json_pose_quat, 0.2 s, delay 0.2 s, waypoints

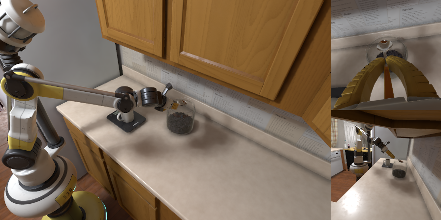R 621 434 225, 29 71 -64, 93 -38 0, 1. Camera 758 -355 859, -18 75 -64, 97 25 2
{"arm": {"position": [0.621, 0.434, 0.225], "rotation": [0.237, -0.749, -0.506, -0.355], "gripper": 0.001}}

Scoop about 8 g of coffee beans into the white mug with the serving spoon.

{"arm": {"position": [0.636, 0.468, 0.178], "rotation": [0.159, -0.795, -0.533, -0.241], "gripper": 0.000}}
